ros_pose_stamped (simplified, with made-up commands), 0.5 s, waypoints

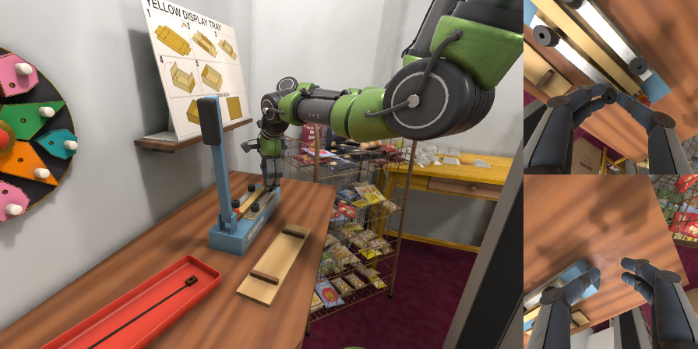R 529 -252 117, 0 0 -100, -48 -88 0, 29, tips 0 -23 145, 12 22 147, -12 22 147. L 487 -99 92, -3 5 -100, 61 -79 -5, 14, tips 0 16 145, 12 -15 146, -12 -15 146. Base. Camera 274 569 382, 31 -88 -35, -94 -34 2
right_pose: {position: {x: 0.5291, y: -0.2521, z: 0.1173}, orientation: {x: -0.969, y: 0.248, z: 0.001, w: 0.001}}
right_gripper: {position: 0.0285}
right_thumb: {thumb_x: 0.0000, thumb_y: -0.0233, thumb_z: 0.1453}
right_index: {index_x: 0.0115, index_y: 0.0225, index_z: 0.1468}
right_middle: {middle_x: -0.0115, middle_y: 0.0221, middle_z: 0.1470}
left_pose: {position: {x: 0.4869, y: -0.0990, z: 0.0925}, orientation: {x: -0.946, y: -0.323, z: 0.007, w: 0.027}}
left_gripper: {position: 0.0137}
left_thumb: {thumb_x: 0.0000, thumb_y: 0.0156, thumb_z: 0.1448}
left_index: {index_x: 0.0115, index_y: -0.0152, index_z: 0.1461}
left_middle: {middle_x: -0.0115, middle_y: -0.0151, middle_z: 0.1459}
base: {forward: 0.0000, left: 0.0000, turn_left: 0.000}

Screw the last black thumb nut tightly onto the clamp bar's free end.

right_pose: {position: {x: 0.5291, y: -0.2522, z: 0.1172}, orientation: {x: -0.969, y: 0.248, z: 0.001, w: 0.001}}
right_gripper: {position: 0.0284}
right_thumb: {thumb_x: 0.0000, thumb_y: -0.0231, thumb_z: 0.1452}
right_middle: {middle_x: -0.0115, middle_y: 0.0222, middle_z: 0.1470}
left_pose: {position: {x: 0.4871, y: -0.0988, z: 0.0856}, orientation: {x: -0.946, y: -0.323, z: 0.007, w: 0.026}}
left_gripper: {position: 0.0004}
left_thumb: {thumb_x: 0.0000, thumb_y: 0.0062, thumb_z: 0.1410}
left_index: {index_x: 0.0115, index_y: -0.0075, index_z: 0.1432}
left_middle: {middle_x: -0.0115, middle_y: -0.0067, middle_z: 0.1426}
base: {forward: -0.0001, left: 0.0001, turn_left: 0.000}
